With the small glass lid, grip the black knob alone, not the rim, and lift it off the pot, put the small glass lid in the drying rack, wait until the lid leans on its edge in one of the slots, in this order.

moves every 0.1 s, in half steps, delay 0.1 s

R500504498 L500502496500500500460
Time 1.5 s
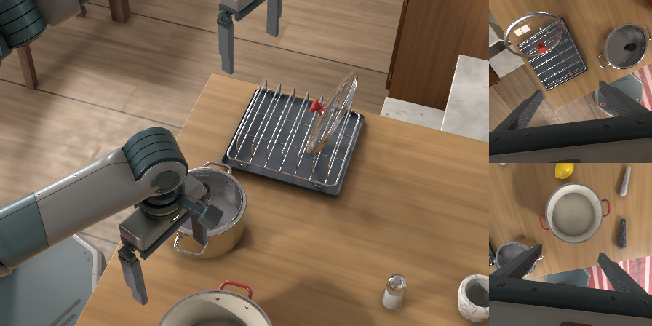C551 R471750402500600500436500423128e392707373 L503744522500600500437500423128e474713589

L495504482502498504460
L484508459504492508460
R500504496 L471514429507486514465
L458522402511482520500
L451528384513478525500e535472423
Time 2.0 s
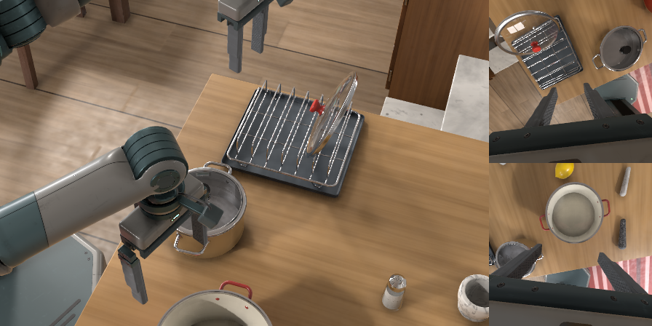C551 R471750402500600500436500423128e392707373 L500745515495600502440499420061e477712585

L447534378515476527500e531464419
L447538376513476527500e530468415
L447544378513476527500
R500502498 L447552380513476527500
L449560384513476527500
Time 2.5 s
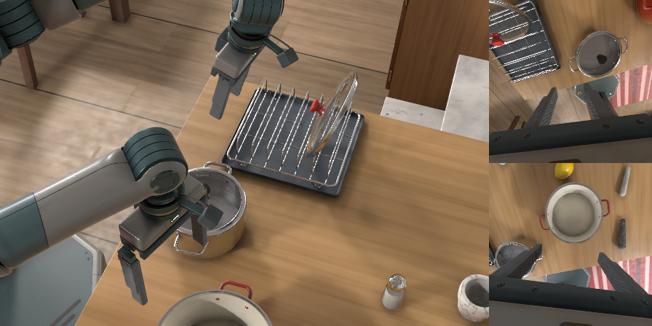C551 R471750402500600500436500423128e392707373 L490752491476597510454498411061e485705564

L451568388513474527500
L454578394513476527500e521530425
L460580408511478524500e517532439
L467576425509480522500
L478558449505484516500
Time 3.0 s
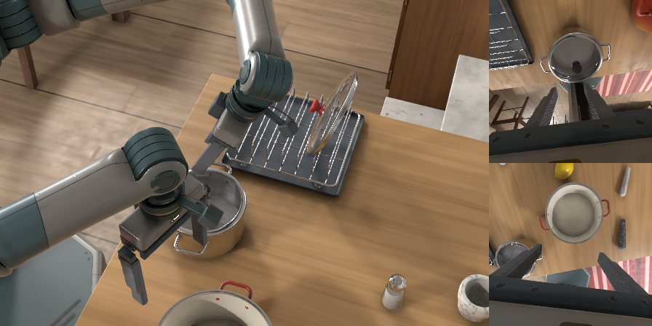C551 R471750402500600500436500423128e392706373 L480766470457589513470500405061e490709542

L487534469
hold
L498506494
hold
hold
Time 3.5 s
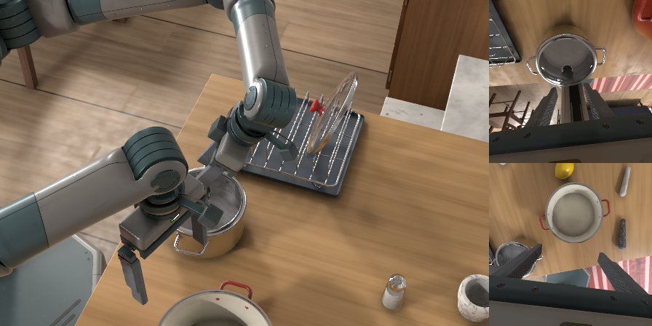C551 R471750402500600500436500423128e392706373 L478772466451587512475500403061e492712536

hold
hold
L502504496
L502504494
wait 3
L500506498
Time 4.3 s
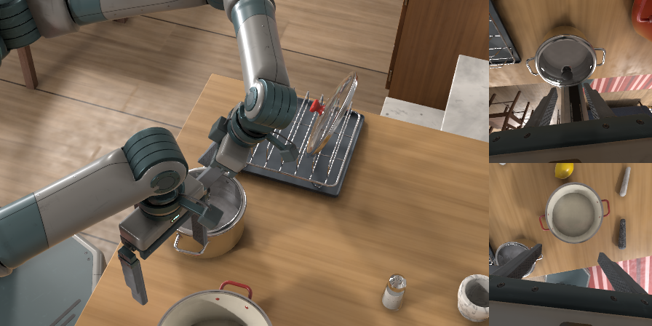C551 R471750402500600500436500423128e392706373 L478772465451587512475500403061e492713536

L500518500
L502536502
L502554502502502500500
L502566500
L502562498
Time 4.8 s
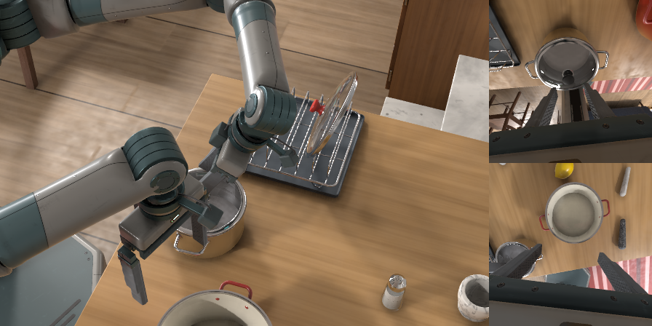C551 R471750402500600500436500423128e392706373 L478777466451587513475500403061e492715537

L502552498
L500532498
L500518498
hold
hold
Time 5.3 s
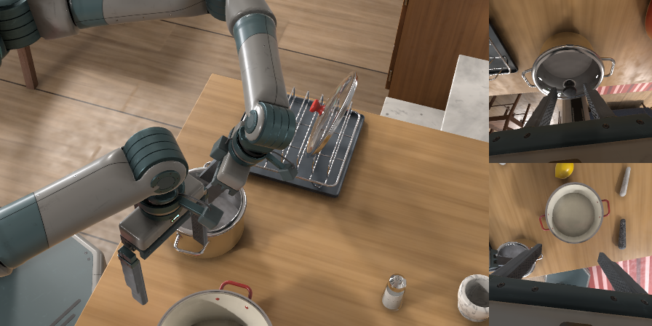C551 R471750402500600500436500423128e392706373 L478785466451586513474500403061e493719536

hold
hold
L500502498500500500460
L500502498500500500460
L500502498500500500460
L500502496500500500471
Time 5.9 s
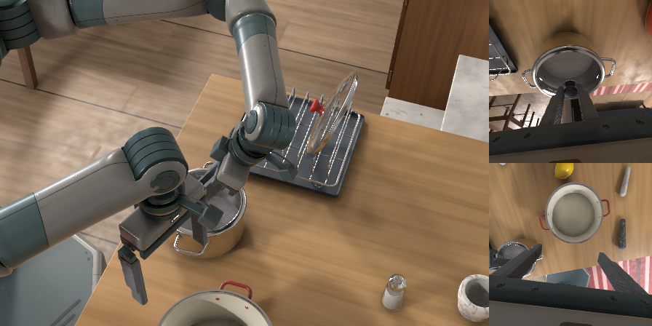C551 R471750402500600500436500423128e392706373 L478785466452587513474500403029e493719536

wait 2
L500492496
L500476498e495480524
L502452500498498498500
L504428504496498492500
L509414514493496484500
